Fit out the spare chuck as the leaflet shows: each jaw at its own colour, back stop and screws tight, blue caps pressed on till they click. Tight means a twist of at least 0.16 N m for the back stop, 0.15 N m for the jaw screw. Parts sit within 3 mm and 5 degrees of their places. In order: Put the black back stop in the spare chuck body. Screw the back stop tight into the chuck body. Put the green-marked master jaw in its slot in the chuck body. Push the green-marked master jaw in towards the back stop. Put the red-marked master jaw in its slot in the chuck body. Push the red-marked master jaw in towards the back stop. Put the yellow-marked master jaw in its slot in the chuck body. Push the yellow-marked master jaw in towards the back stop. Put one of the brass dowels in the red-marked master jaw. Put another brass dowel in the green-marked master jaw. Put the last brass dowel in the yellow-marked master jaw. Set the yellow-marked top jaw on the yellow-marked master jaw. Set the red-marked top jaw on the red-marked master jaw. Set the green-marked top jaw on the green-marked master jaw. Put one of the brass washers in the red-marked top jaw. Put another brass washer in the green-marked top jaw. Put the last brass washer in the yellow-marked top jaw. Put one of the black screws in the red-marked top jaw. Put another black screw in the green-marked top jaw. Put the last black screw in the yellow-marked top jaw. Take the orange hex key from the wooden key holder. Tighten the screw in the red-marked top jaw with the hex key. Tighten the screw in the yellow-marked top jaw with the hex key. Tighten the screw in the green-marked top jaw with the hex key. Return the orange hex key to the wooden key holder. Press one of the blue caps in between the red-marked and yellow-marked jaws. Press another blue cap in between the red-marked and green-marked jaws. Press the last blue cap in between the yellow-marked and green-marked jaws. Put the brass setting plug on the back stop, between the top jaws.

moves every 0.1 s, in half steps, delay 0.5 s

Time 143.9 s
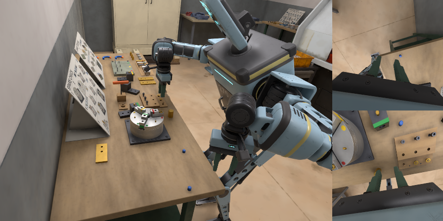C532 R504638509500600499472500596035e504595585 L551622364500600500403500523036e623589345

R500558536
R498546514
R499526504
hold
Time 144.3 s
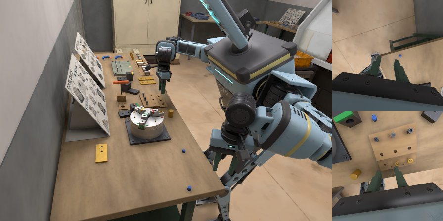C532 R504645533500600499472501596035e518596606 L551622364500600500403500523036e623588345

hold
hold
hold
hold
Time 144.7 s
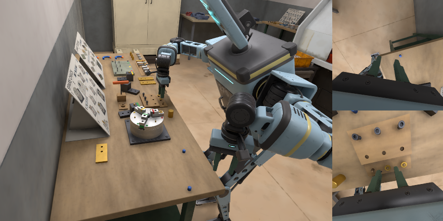C532 R504657540500600500472500596035e526599613 L551622364500600500403500523036e623588345

hold
R500512498
R499524496
R500526498
R500518500
R500510500
hold
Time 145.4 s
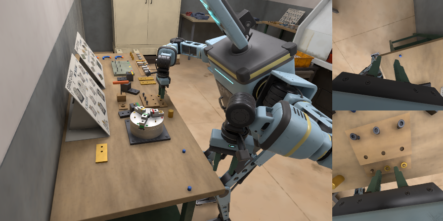C532 R504657540500600500472500596035e527600613 L551622364500600500403500523036e623588345

hold
R500500500500500500480
hold
hold
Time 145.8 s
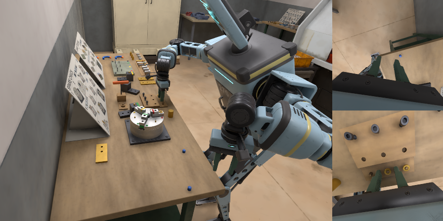C532 R504662540500600500472500596035e526601613 L551622364500600500403500523036e623588345

hold
hold
R500500500500500500496
hold
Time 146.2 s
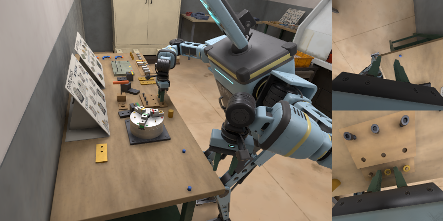C532 R504662540500600500472500596026e526602613 L551622364500600500403500523036e623588345

hold
R500482500
R500460498500498500500
R498440486500496500500
R493430473500492500500e472476479
R487432448500482498500
R483440426500476498500
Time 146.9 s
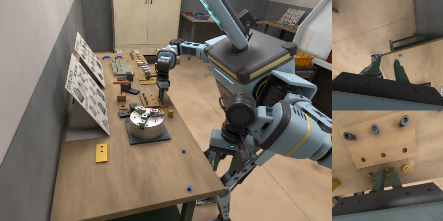C532 R504662540500600500472500596018e526602613 L551622364500600500403500523036e623588345

R480454408500470500500
R479468402500468500500
R478476400500468500500
R478476400500468502500e448486402
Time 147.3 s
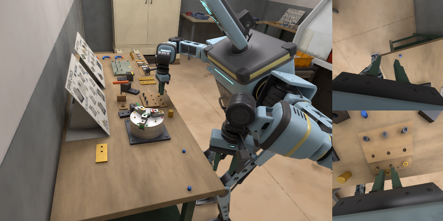C532 R503649536500600500468500595018e523598611 L551622364500600500403500523036e623588345

R478476400500466502500e458482398
R478476400500466500500e466484398
R478478400498468500500e473486403
R478480400498468500500
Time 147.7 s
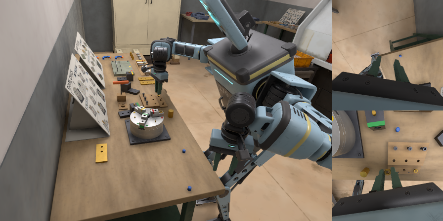C532 R499639516501600500447500585018e509596594 L551622364500600500403500523036e623588345

R478476400498466502500
R478474400500466502500
R478476400500468502500
R476478399498468500500
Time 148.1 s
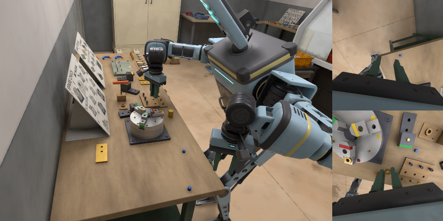C532 R494634494501600501428500569018e499593572 L551622364500600500403500523036e623588345

R476486399498466500500
R479498404500468502500e523484400
R484524432500478502500e519498434
R489548461498488502500
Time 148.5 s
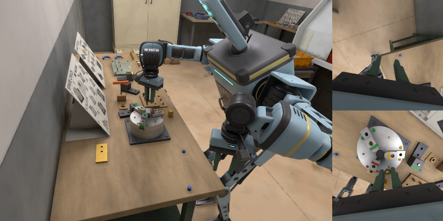C532 R489629473501600501413500549018e496590550 L551622364500600500403500523036e623589345

R494552487498494500500
R497530496
R500516502
hold
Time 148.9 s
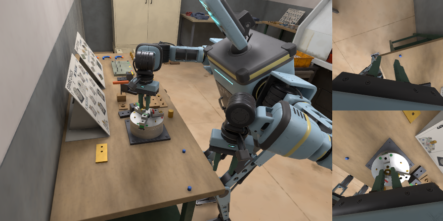C532 R485627452501600501404500527018e499587528 L551622364500600500403500523036e623588345

hold
hold
hold
hold
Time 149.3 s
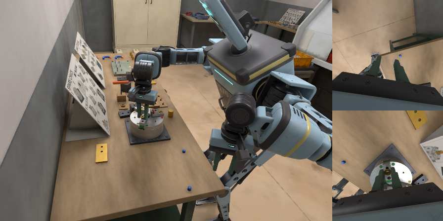C532 R483636449500600500403500523018e500590523 L551622364500600500403500523036e623589345

hold
R500510498
R502518498
R502520498
R500514500
hold
R500502500
hold
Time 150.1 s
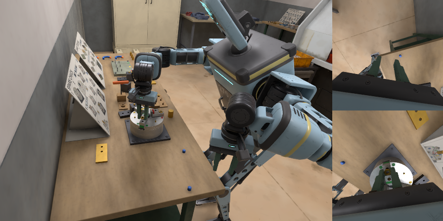C532 R484637449500600500403501524018e500591523 L551622364500600500403500523036e623589345

hold
R500500500500500500510
R500500500500500500509
hold
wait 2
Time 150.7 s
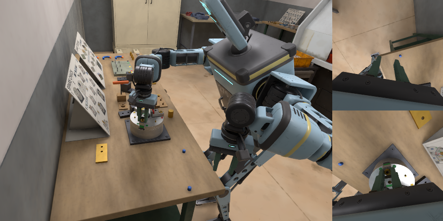C532 R484640449500600500403500524018e500593523 L551622364500600500403500523036e623589345

hold
R500480500
R501460506
R505446528500504500500
R507446554500508500500
R510466579500512500500e482484582
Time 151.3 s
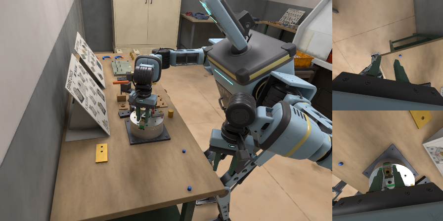C532 R484640449500600500403500524027e500593523 L551622364500600500403500523036e623589345

R515492597500514500508e482498597
R516512605502516500500e488510604
R516520605502516498500
R516522603500514498500
